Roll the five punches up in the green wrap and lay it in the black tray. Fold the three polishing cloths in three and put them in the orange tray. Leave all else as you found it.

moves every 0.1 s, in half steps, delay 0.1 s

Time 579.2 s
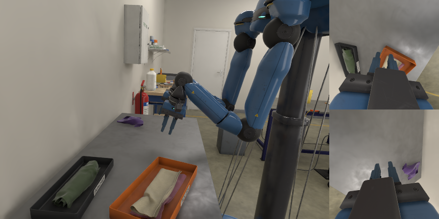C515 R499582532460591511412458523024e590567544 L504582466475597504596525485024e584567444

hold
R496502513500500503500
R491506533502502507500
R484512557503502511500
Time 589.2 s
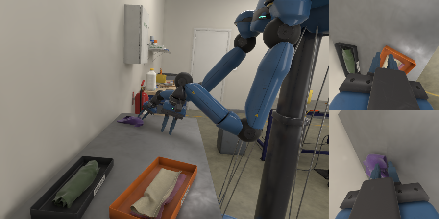C515 R458616624438579506578562493024e560550578 L504582466475597504596525485024e584567444

hold
R500502500
R500504500
R500506500499500499500
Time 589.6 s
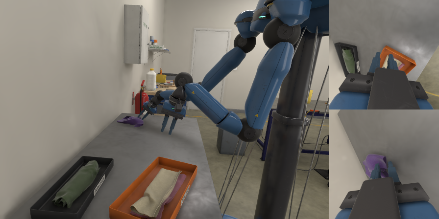C515 R458616624438579505578562494024e559549579 L504582466475597504596525485024e584567444

hold
R500508500
hold
R500502500
hold
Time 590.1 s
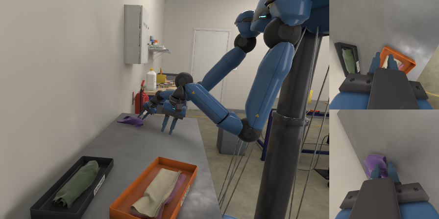C515 R458616624439579505579561494024e559549579 L504582465475597504596525485024e584567444

hold
hold
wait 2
R500502500500492497500
R500502500500484494500
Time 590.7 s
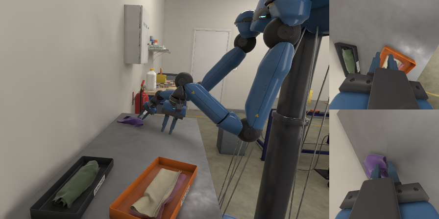C515 R458616624439579505579561494024e559549579 L504582466475597504596525485024e584567444

R499502499501476493500
R497502500501472490500
R497502500500474492500
R497500500500480494500
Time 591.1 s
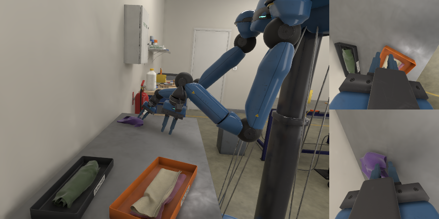C515 R458617623444583494582556509024e553541585 L504582466475597504596525485024e584567444

R496500499501490496500
R494500500501496499500
R494500500
R494500500
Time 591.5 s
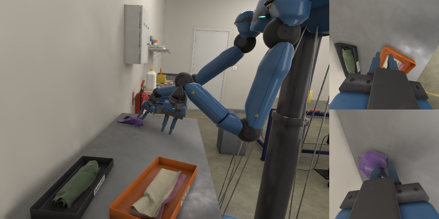C515 R457617623447584490583554515024e549537587 L504582466475597504596525485024e584567444

R494500500
R496500501500502500500
R497498500500504503500
R497498500500508506500
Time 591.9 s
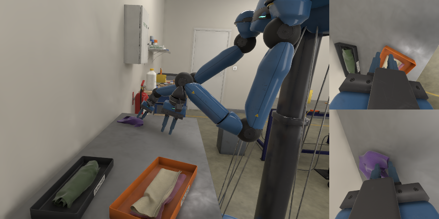C515 R457617624446584491583554515024e549537587 L504582466475597504596525485024e584567444

R497496500499512507500
R500492500497514509500
R500492500499514510500
R499494501500514511500
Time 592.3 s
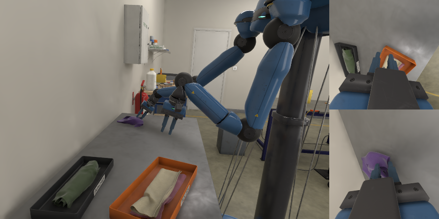C515 R456616624442581494581558508024e552541585 L504582466475597504596525485024e584567444

R497494500500514514500
R499494499500514514500
R499494499500512511500
R500494500500508508500
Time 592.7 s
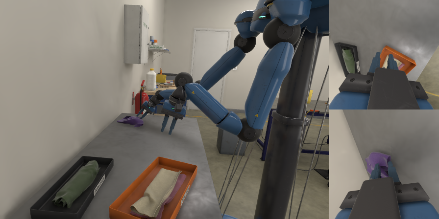C515 R456615624434575502575566499024e559549580 L504582466475597504596525485024e584567444

hold
R500500500
hold
hold
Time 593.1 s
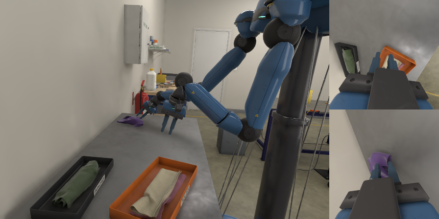C515 R456614624432573503573568497024e560549579 L504582466475597504596525485024e584567444

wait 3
R501500499
hold
R501500499
hold
hold
R500498500500502497500
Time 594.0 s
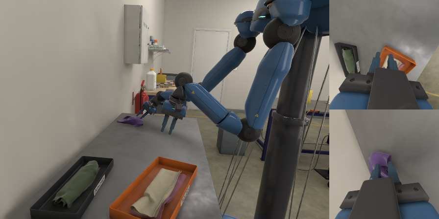C515 R456614623432573503573568497024e560550579 L504582466475597504596525485024e584567444

R499498501499502496500
R496498501498502493500
R494500503500502489500
R493498502500502489500
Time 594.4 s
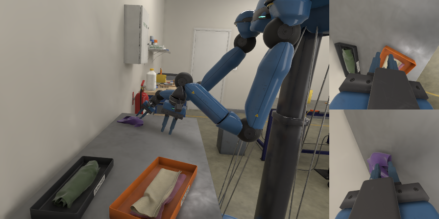C515 R455614624435576504576565496024e558548579 L504582466475597504596525485024e584567444

R493498502500502489500
R494500500498502487500
R494500500498502484500
R496500499500502483500
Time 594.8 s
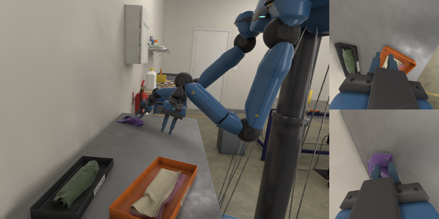C515 R454614624443582504582558494024e553544581 L504582466475597504596525485024e584567444

R497500500500502483500
R499500501498502487500
R499498501498500490500
R501500499500500494500
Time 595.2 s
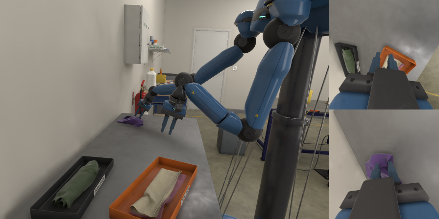C515 R453614624453588504588547492024e546535584 L504582466475597504596525485024e584567444

R500498500
R501500499
hold
hold
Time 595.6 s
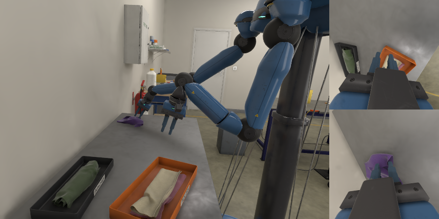C515 R453614624453588504588547492024e545535584 L504582466475597504596525485024e584567444

R500502500500500500491
R503502500
R504502501
R504504501
R504504501
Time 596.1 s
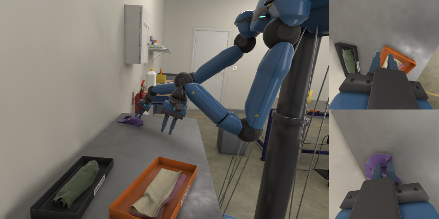C515 R453615624453588504588547492015e546535584 L504582466475597504596525485024e584567444

R504504501
R503504500
R500504500
R500504500
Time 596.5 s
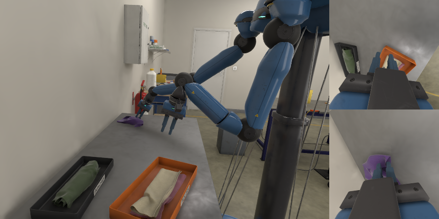C515 R454616624453588504588547492015e546536584 L504582466475597504596525485024e584567444

R500504500
hold
R501502499
hold
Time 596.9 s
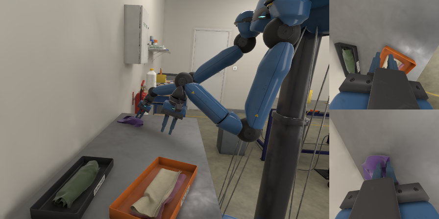C515 R454617624453588504588547492015e545535584 L504582466475597504596525485024e584567444

hold
hold
R501500501500498500495
R503502500
R503502500500500500500
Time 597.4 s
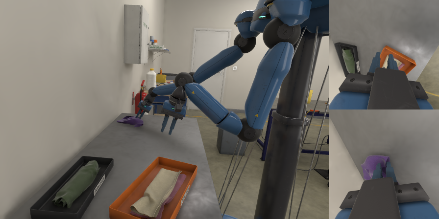C515 R454617624453588504588547493015e545535584 L504582466475597504596525485024e584567444

R504502499500500500494
R504502501500500500490
R504502501
hold
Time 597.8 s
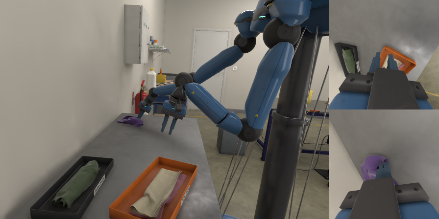C515 R455618624453588504588547493002e546535584 L504582466475597504596525485024e584567444

R501500499
hold
hold
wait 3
R503490500500500503500
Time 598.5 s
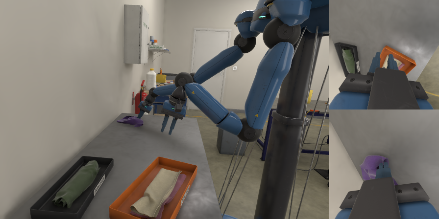C515 R455618624453588504588547493002e546536584 L504582466475597504596525485024e584567444

R504480499500500508500
R507470498500500514500
R507464498500502517500
R507468498502502516500
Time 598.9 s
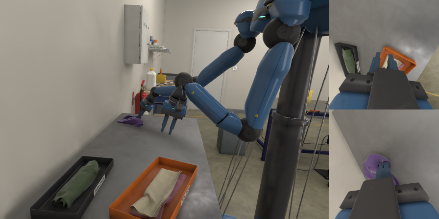C515 R456614624448586504585552493002e552543581 L504582466475597504596525485024e584567444

R506476497500500511500
R501486499
hold
R500500500501500501500
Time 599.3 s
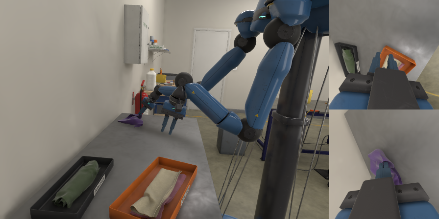C515 R457608624442581505581558493002e558548579 L504582466475597504596525485024e584567444

hold
hold
R501492499503496500500 L500498500501500501506
R503484494506492500500 L496498501504500501500
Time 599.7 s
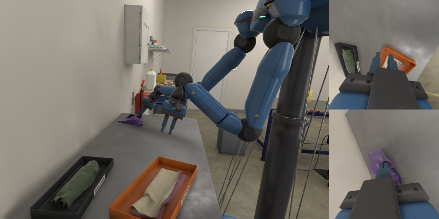C515 R457609624441581505581559493002e558549578 L504582466475597504596525485024e584567444

R504472490510488501500 L493496502507500501500
R505462489514482503500 L489496503509500503500
R507452484518478504500 L487494504511500505500
R507448481518474504500 L487494504513498504500
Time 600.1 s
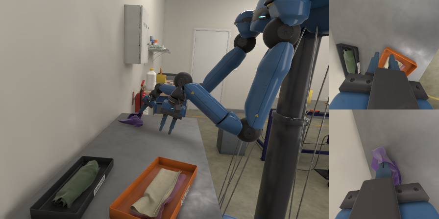C515 R458603622440580506580559505002e561551576 L502582466474596509595527487030e583567444

R508444480521472504500 L486492506514498505500
R508444480523472502500 L486492506514500505500
R507448479523472502500 L486494506513500504500
R507452479520472502500 L486494506513500504506
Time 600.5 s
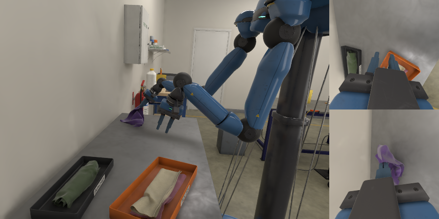C515 R460591618437578506575559530002e565554573 L499580467470594518594532491030e583567443

R507456479520474502500 L487494504511500505500
R505460477520476502500 L489496506510502504500
R505460474520478500500 L489496506510502504500
R507460473520478500500 L490496504510502504500
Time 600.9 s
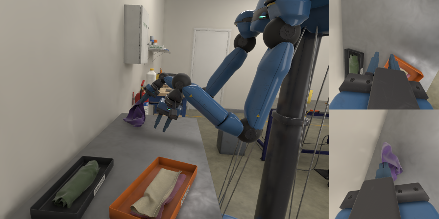C515 R461580612435576505565552555002e567556570 L496579469467590528593536493036e583567443

R506462470521476501500 L490496504510504504500
R506462470521476501500 L489496506510504504500
R506462467521476501500 L490496507510504504500
R506462467521474501500 L490496507510506504500
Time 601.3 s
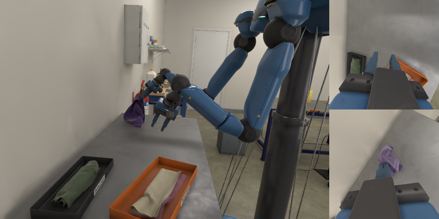C515 R462572607434575506555543572002e567557568 L494579470466588534592539494036e582567442

R505464466523474502500 L490496507510506504500
R505464466523476502500 L490494507510504501500
R505464466523476500500 L490494507510504501500
R505464463523476500500 L490496507510506504500
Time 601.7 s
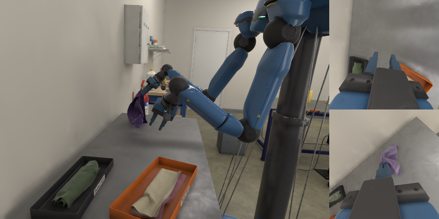C515 R464564599432573506540530587002e568558566 L491578472465584542591541493036e581567442

R505464463524474501500 L489496506510506504500
R505464466524474501500 L489496506509504503506
R505464466523476500500 L490494507509504503500
R504464465524476501500 L490494507510506504500
